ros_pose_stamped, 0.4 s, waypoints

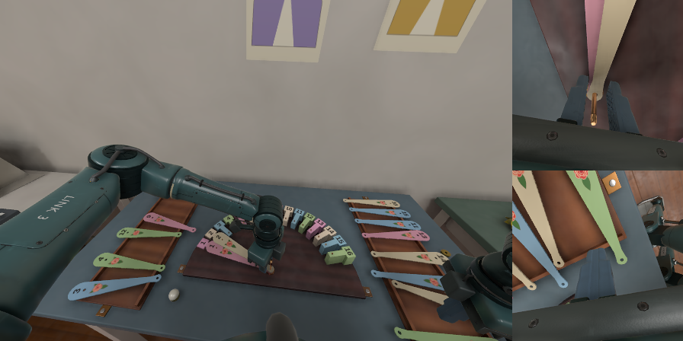R 283 -357 103, 0 -1 -100, -97 25 0, 0. L 376 12 39, 0 -1 -100, 91 -42 1, 24. Base. Camera 117 10 533, 82 10 -56, 11 -99 0
right_pose: {position: {x: 0.2833, y: -0.3566, z: 0.1032}, orientation: {x: 0.611, y: -0.792, z: 0.003, w: 0.002}}
right_gripper: {position: 0.0000}
left_pose: {position: {x: 0.3764, y: 0.0119, z: 0.0391}, orientation: {x: 0.843, y: 0.538, z: 0.000, w: 0.003}}
left_gripper: {position: 0.0236}
base: {forward: 0.0000, left: 0.0000, turn_left: 0.000}

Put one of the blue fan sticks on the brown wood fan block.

right_pose: {position: {x: 0.2832, y: -0.3565, z: 0.1032}, orientation: {x: 0.611, y: -0.792, z: 0.003, w: 0.002}}
left_pose: {position: {x: 0.3726, y: 0.0374, z: 0.0989}, orientation: {x: 0.828, y: 0.561, z: 0.012, w: 0.005}}
base: {forward: -0.0002, left: 0.0000, turn_left: 0.000}
